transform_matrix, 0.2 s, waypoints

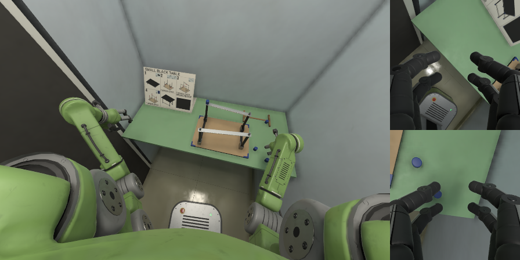R 486 -414 156, 38 -33 -86, 19 -89 42, 40, tips 19 -28 147, 18 28 147, -18 28 147, -18 -28 147. L 465 427 301, 50 5 -87, 58 -75 30, 42, tips 19 29 147, 18 -29 147, -18 -28 147, -18 29 147. Base. Camera 103 9 831, 56 7 -83, 12 -99 0
right matrix: 0.907 0.189 0.377 0.486 0.323 -0.886 -0.333 -0.414 0.271 0.424 -0.864 0.156; gripper: 0.040; thumb: 0.019 -0.028 0.147; index: 0.018 0.028 0.147; middle: -0.018 0.028 0.147; ring: -0.018 -0.028 0.147
left matrix: 0.639 0.585 0.500 0.465 0.655 -0.754 0.046 0.427 0.404 0.298 -0.865 0.301; gripper: 0.042; thumb: 0.019 0.029 0.147; index: 0.018 -0.029 0.147; middle: -0.018 -0.028 0.147; ring: -0.018 0.029 0.147
base: 0.000 0.000 0.000

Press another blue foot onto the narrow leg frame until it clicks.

right matrix: 0.924 0.030 0.381 0.485 0.165 -0.929 -0.330 -0.419 0.344 0.368 -0.864 0.142; ring: -0.018 -0.029 0.147
left matrix: 0.639 0.587 0.497 0.465 0.654 -0.755 0.051 0.428 0.405 0.292 -0.866 0.301; middle: -0.018 -0.029 0.147
base: 0.001 0.000 0.000
